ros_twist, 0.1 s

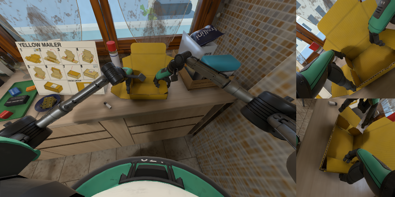R 543 -62 47, 9 -20 -98, 28 94 -17, 44, tips 15 17 124, 24 76 126, 6 77 125, -10 40 66, -21 39 60. L 504 134 97, 19 3 -98, -98 4 -18, 96, tips 16 12 123, 24 -106 124, 6 -106 126, -10 -40 66, -22 -39 60. Base. Head 3 50. Camera 92 5 493, 61 4 -79, 6 -100 0

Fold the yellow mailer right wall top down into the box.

right_twist: {linear: {x: 0.000, y: 0.000, z: 0.000}, angular: {x: 0.00, y: 0.00, z: 0.00}}
right_gripper: {position: 0.040}
right_thumb: {thumb_x: 0.000, thumb_y: 0.000, thumb_z: 0.000}
right_index: {index_x: 0.000, index_y: 0.000, index_z: 0.000}
right_middle: {middle_x: 0.000, middle_y: 0.000, middle_z: 0.000}
right_ring: {ring_x: 0.000, ring_y: 0.000, ring_z: 0.000}
right_little: {little_x: 0.000, little_y: 0.000, little_z: 0.000}
left_twist: {linear: {x: -0.002, y: -0.003, z: 0.000}, angular: {x: -0.06, y: 0.06, z: 0.07}}
left_gripper: {position: 0.096}
left_thumb: {thumb_x: 0.000, thumb_y: 0.000, thumb_z: 0.000}
left_index: {index_x: 0.000, index_y: 0.000, index_z: 0.000}
left_middle: {middle_x: 0.000, middle_y: 0.000, middle_z: 0.000}
left_ring: {ring_x: 0.000, ring_y: 0.000, ring_z: 0.000}
left_little: {little_x: 0.000, little_y: 0.000, little_z: 0.000}
cmd_vel: {linear: {x: 0.000, y: 0.000}, angular: {z: 0.00}}
head: {pan: 0.00, tilt: 0.00}
